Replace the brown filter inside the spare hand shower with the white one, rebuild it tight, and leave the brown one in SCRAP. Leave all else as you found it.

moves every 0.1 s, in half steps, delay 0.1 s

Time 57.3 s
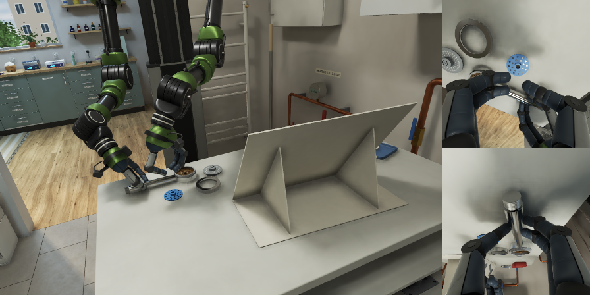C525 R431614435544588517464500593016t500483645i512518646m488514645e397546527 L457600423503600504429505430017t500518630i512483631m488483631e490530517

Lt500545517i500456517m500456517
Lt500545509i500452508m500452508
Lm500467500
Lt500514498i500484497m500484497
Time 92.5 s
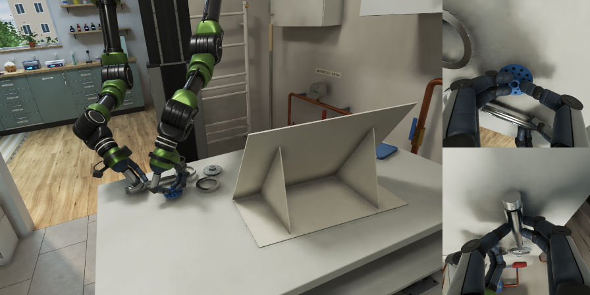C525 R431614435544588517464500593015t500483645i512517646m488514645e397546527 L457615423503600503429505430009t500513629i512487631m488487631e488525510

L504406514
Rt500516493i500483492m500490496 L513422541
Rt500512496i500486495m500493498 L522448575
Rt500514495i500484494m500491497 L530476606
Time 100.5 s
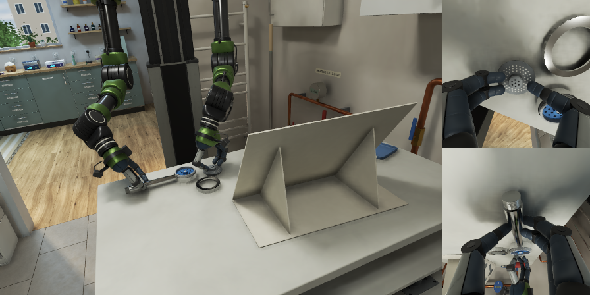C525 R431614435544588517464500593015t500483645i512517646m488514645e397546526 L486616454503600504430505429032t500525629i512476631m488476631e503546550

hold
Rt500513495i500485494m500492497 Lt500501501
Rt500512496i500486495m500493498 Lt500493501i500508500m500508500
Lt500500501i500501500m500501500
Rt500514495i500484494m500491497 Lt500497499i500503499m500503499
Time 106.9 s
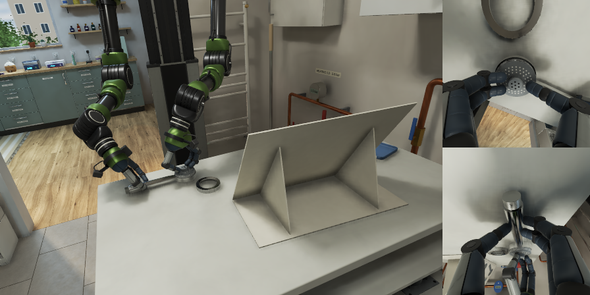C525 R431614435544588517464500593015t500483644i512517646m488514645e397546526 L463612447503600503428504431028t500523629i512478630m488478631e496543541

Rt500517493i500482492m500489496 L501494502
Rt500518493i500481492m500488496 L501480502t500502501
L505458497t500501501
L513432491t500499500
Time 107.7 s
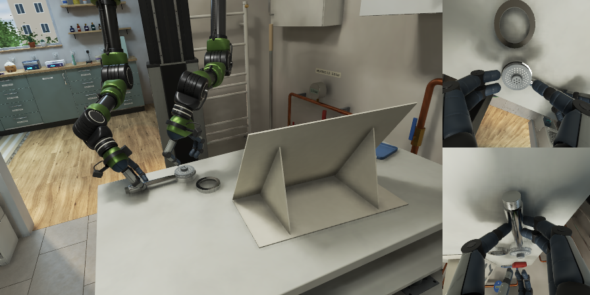C525 R431614435544588517464500593015t500483645i512517646m488514645e397546526 L468601444502600502428503431056t500537637i512464638m488464638e497543540

L584498437
L573500448497498503500t500505501
L552500465498498501500i500498501
hold
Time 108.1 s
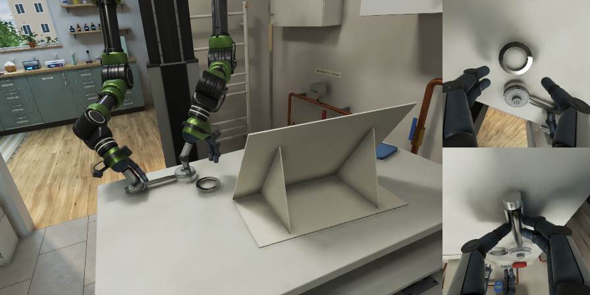C525 R431614435544588517464500593015t500483645i512517646m488514645e397546526 L481601434500600501429500429086t500552645i512448646m488448646e500540533

hold
hold
hold
hold
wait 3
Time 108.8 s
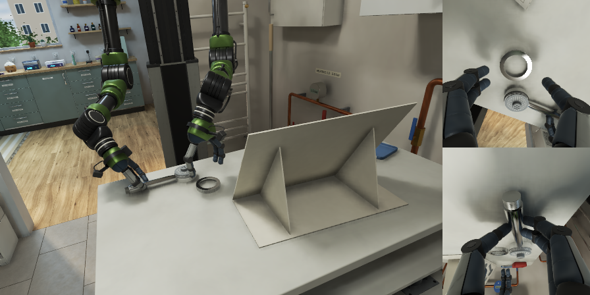C525 R431614435544588517464500593015t500483645i512517646m488514645e397546526 L483601432500600500430500429088t500553645i512448647m488448646e501540531

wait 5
L501516502
L501534502
L501552502
L501560502
L502558501
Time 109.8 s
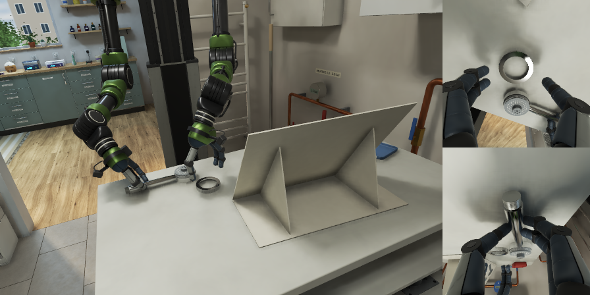C525 R431614435544588517464500593015t500483645i512517646m488514645e397546526 L483605432500600500430500429088t500553645i512448647m488448646e501539531

L501550502
L501536502
L501524502
hold
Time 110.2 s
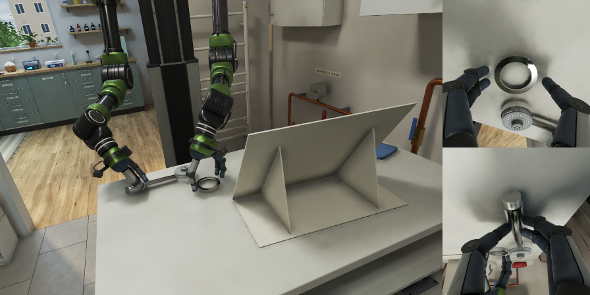C525 R431614435544588517464500593015t500483645i512517646m488514645e397546527 L483614432500600500430500429088t500553645i512448647m488448646e501539529

hold
hold
Lt500495500i500504500m500505500
Lt500494500i500511496m500511496
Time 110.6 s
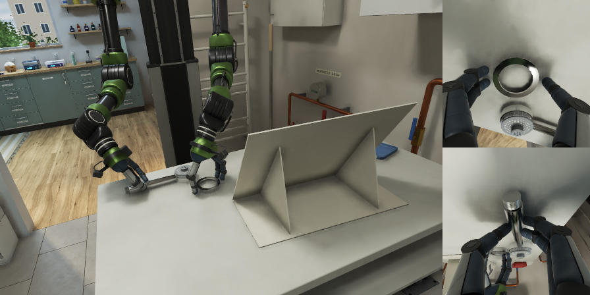C525 R431614435544588517464500593015t500483645i512517646m488514645e397546527 L483615432500600500430500429088t500553645i512448647m488448646e501538529

Lt500494500m500506500
Lt500494498i500506497m500506497
Li500501500m500502500
Lt500496500i500504500m500505499
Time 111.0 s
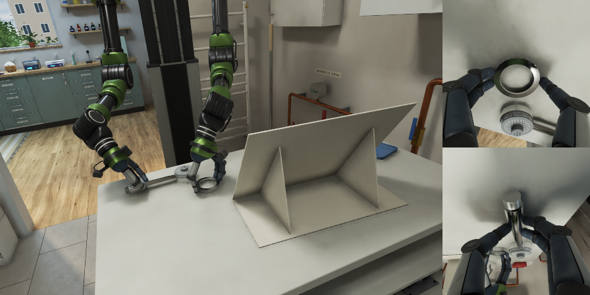C525 R431614435544588517464500593015t500483645i512517646m488514645e397546527 L483615432500600500430500429072t500546645i512458643m488456645e501538529

Lt500492501i500508500m500507500
Lm500508499
Lt500491501i500508498m500508498
Lt500491500
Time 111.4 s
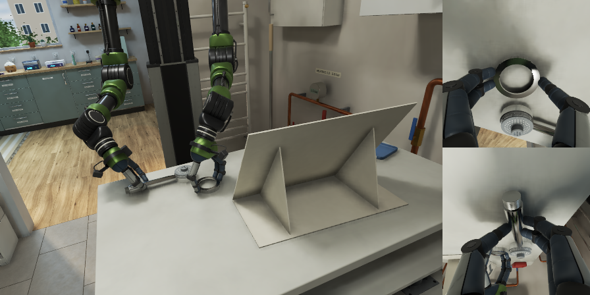C525 R431614435544588517464500593015t500483645i512517646m488514645e397546527 L483615432500600500430500429069t500545645i512459644m488458644e501538529

Lm500506498
Li500506499
hold
L501496502
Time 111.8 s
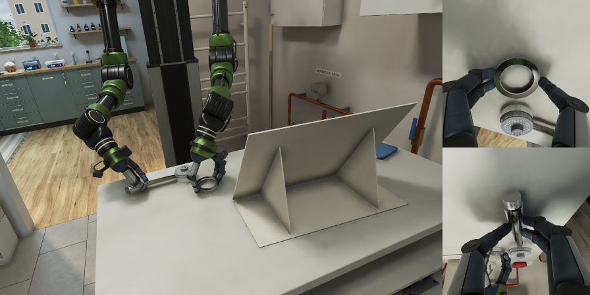C525 R431614435544588517464500593015t500483645i512517646m488514645e397546527 L483615432500600500430500429069t500545645i512460642m488459643e501538529

Rm500487495 L501490502t500492500
L501476502i500506499m500505500
L499456504i500505499
L494436507
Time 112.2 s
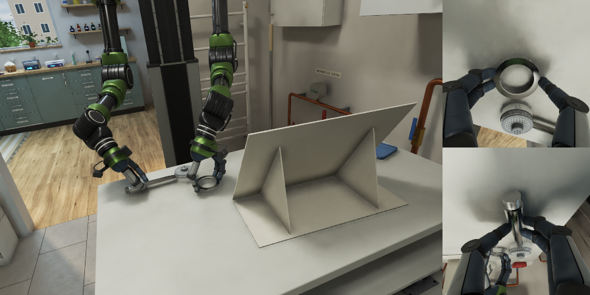C525 R431614435544588517464500593015t500483645i512517646m488514645e397546527 L483614432500600500430500429069t500545645i512460642m488459642e501539529

L485420515
L470426527
L451448542
L434474556502502501500
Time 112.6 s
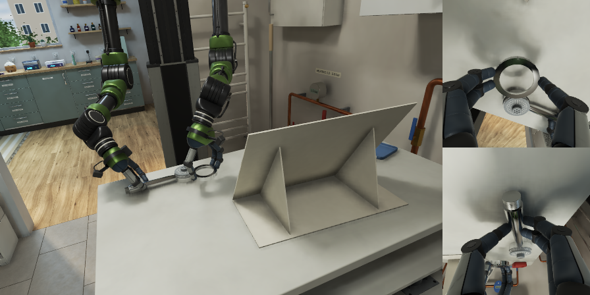C525 R431614435544588517464500593015t500483645i512517646m488514645e397546527 L481603434500600499430500429069t500545645i512459642m488459643e501540533

L418490568
L421498567502504501500
L432500558
L456500539
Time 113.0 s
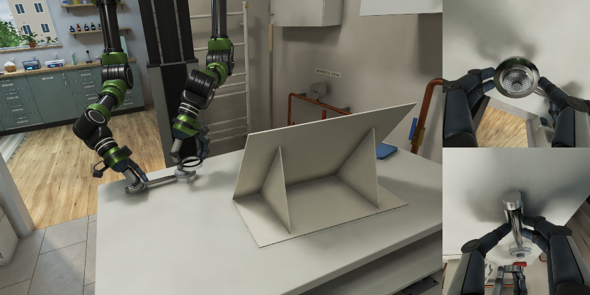C525 R431614435544588517464500593015t500483645i512517646m488514645e397546526 L470600443500600500429500430069t500545645i512459642m488459643e498543541

L475500522
hold
hold
hold
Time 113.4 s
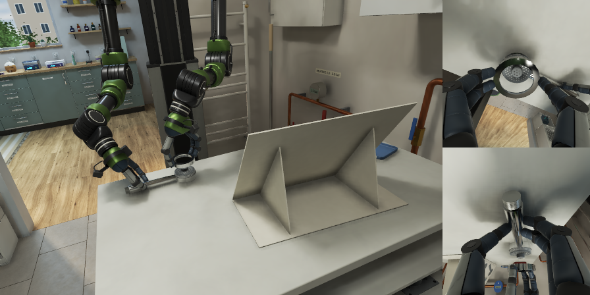C525 R431614435544588517464500593015t500483645i512517646m488514645e397546526 L464600448500600501428500430069t500545645i512459642m488459643e498544544

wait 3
L501510502498500499500
L502520501498502499500
L502532501
L502538501
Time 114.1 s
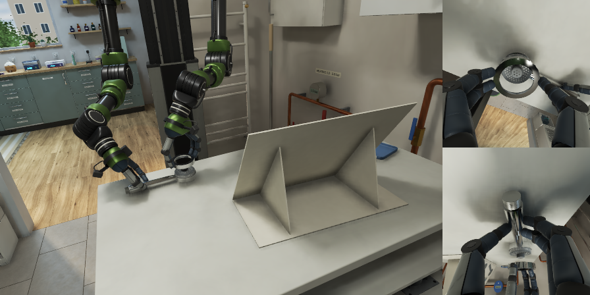C525 R431614435544588517464500593015t500483645i512517646m488514645e397546526 L464602448500600500428500430069t500545645i512459642m488459643e498544544

L502536501
L501528502
L501520502
L501514502
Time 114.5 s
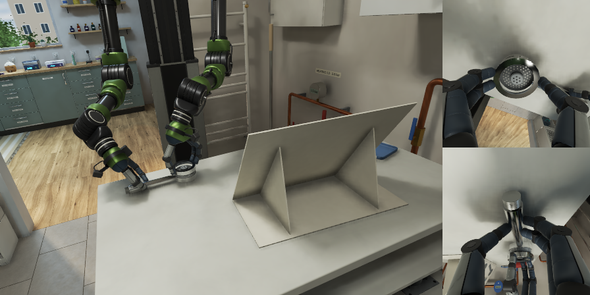C525 R431614435544588517464500593015t500483645i512517646m488514645e397546526 L464607448500600500428500431069t500545645i512459642m488459643e497544544

L501508502
hold
hold
hold
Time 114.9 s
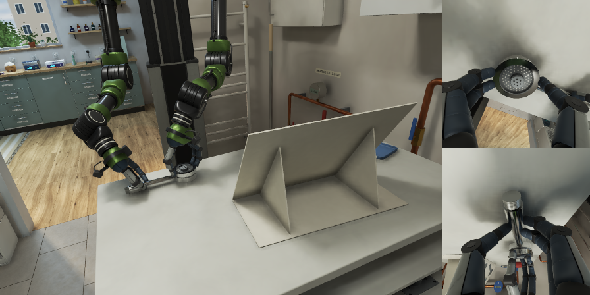C525 R431614435544588517464500593015t500483645i512517646m488514645e397546526 L464609448500600500428500431069t500545645i512459642m488458643e498544544

L499500502500514500500
L499500502500532500500
L499500502500558500500
L499502502501580498500
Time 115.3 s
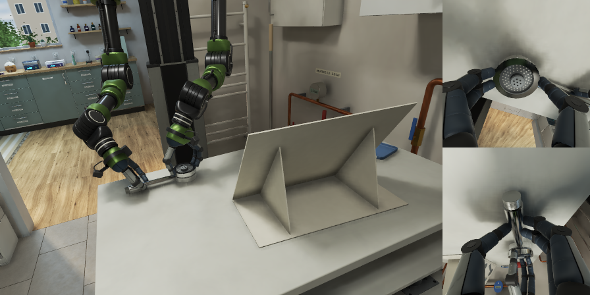C525 R431614435544588517464500593015t500483645i512517646m488514645e397546526 L464609448500600499421499438069t500545645i512459642m488458643e498544543

L501502502501604498500
L502502501501622498500
L500500500500634500500
L499500502502638501500
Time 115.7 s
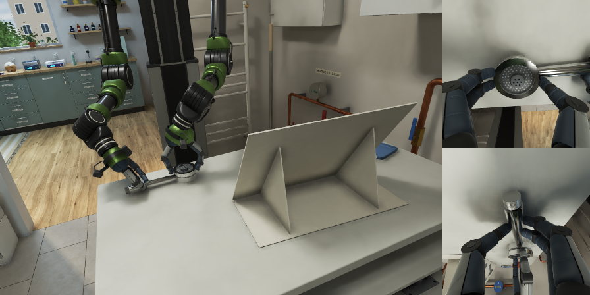C525 R431614435544588517464500593015t500483645i512517646m488514645e397546526 L464610448501600499400501500069t500545645i512459642m488458643e497540532

L501500502502640501500
L501500502502642499500
L501500502502642499500
L501500502502642499500
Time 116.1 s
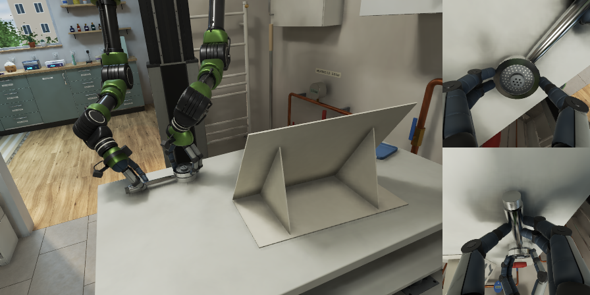C525 R431614435544588517464500593015t500483645i512517646m488514645e397546526 L464610447500600498422501563069t500545645i512459642m488459643e495534522

L501500502502640499500
L501500504501640496500
L501498504501642496500
L501498504499642496500
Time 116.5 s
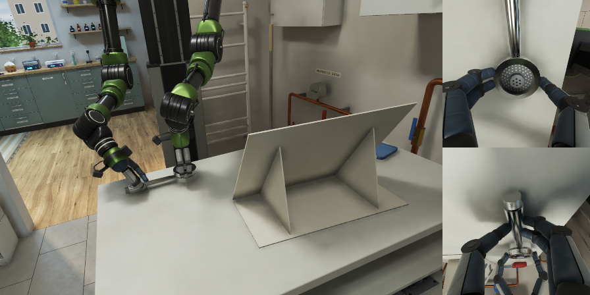C525 R431614435544588517464500593015t500483645i512517646m488514645e397546526 L464610447499600499489501599069t500545645i512459642m488459643e488524510

L503498505501642496500
L503500505499642496500
L503500503499642498500
L503500503499642498500
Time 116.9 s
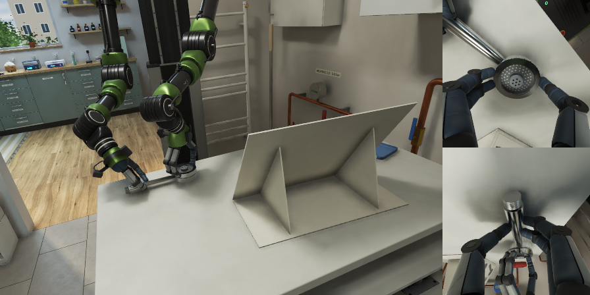C525 R431614435544588517464500593015t500483645i512517646m488514645e397546527 L464610447499600499562501578069t500545645i512459642m488459643e482522509

L503500503499642498500
L503500503499642498500
L503500503499642498500
L503500503497638497500
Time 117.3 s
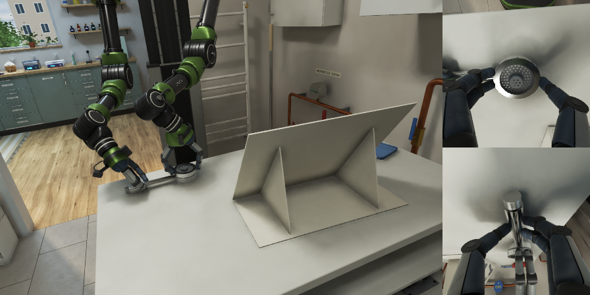C525 R431614435544588517464500593015t500483645i512517646m488514645e397546527 L464610448499600501599501512069t500545645i512459642m488459643e481530520

L504500501497624497500
L504500501496604499500t500494500i500504500m500504500
L502500501498574499500t500498500i500502500m500502500
L502500501498546501500t500501500i500500501m500500501
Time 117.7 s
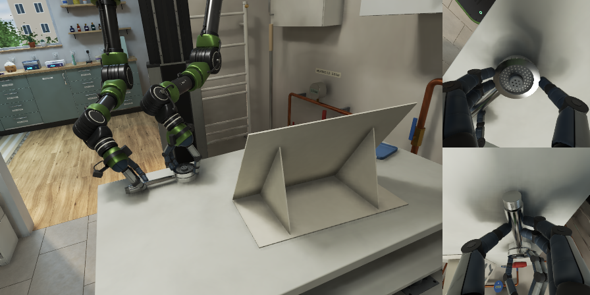C525 R431614435544588517464500593015t500483645i512517646m488514645e397546526 L464610448500600501586500448069t500545645i512459642m488458643e485538532

L502500501498524501500t500503500i500498503m500498503
Lt500504500i500498504m500497503
Lt500505500i500496503m500497502
L499498502t500507500i500491502m500492501
